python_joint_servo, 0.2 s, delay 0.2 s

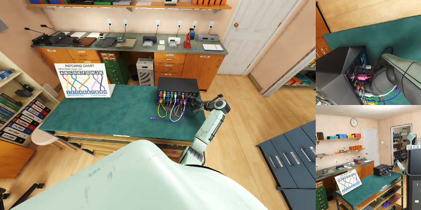R joints -21 26 91 52 -100 120, 554 413 987, -17 99 -3, -4 -3 -100, 0, tips 19 44 148, 23 69 151, 8 54 76, -14 51 68. Torso joints 633. Base. Head 59 52. Camera 68 63 1606, 32 53 -79, 86 -51 0
arm.servo_j([-0.361, 0.449, 1.588, 0.903, -1.742, 2.094])
arm.gripper.move(0.000)
arm.move_thumb(0.019, 0.044, 0.148)
arm.move_index(0.023, 0.069, 0.151)
arm.move_middle(0.008, 0.054, 0.076)
arm.move_ring(-0.014, 0.051, 0.068)
torso.move(0.633)
base.move(0.000, 0.000, 0.000)
head.move(1.030, 0.907)

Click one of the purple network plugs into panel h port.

arm.servo_j([-0.368, 0.456, 1.579, 0.901, -1.732, 2.094])
arm.move_thumb(0.021, 0.062, 0.142)
arm.move_index(0.026, 0.048, 0.142)
